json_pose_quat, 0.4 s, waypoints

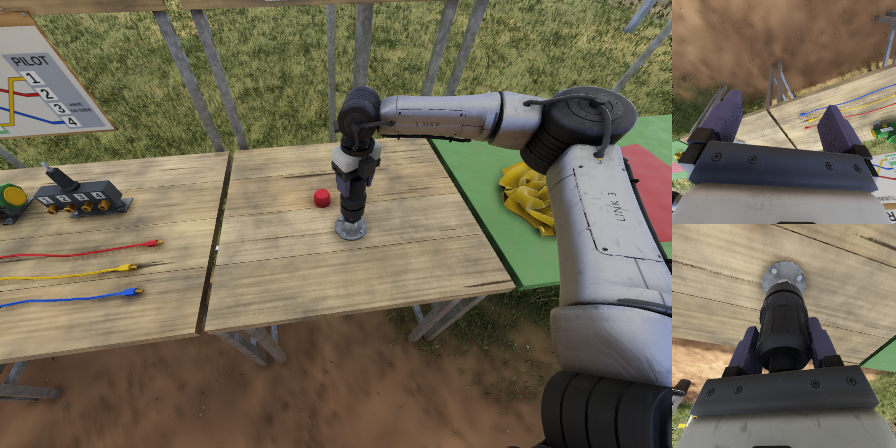R 532 -357 174, 0 0 -100, -11 -99 0, 54. L 380 441 385, 5 -2 -100, 90 43 4, 94. Base. Head -39 53. Camera 218 -47 590, 47 -38 -79, -63 -78 0
{"right": {"position": [0.532, -0.357, 0.174], "rotation": [0.000, 0.999, -0.053, 0.000], "gripper": 0.054}, "left": {"position": [0.380, 0.441, 0.385], "rotation": [0.027, 0.535, 0.844, 0.004], "gripper": 0.094}, "base": [0.000, 0.000, 0.000], "head": [-0.680, 0.918]}

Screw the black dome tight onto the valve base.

{"right": {"rotation": [0.000, 0.873, -0.487, 0.000], "gripper": 0.051}}
